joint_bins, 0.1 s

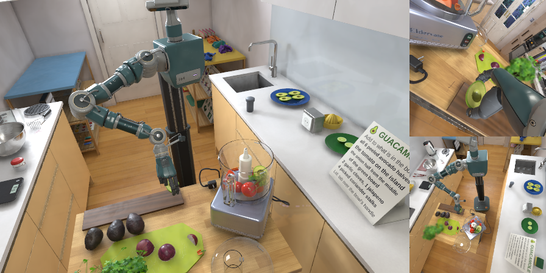R joints 55 73 -99 123 12 -56 93, 419 -269 72, 1 -1 -100, 98 -19 1, 73, tips 15 5 125, 24 92 126, 6 94 126, -10 40 59, -21 40 53. Torso joints 908. Base. Camera 1235 -526 886, -73 39 -56, 51 86 -7

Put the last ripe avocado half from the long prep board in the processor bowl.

140 131 133 133 148 131 99 155 128 128 128 128 128 128 128 128 128 128 128 128 128 128 128 128 128 128 128
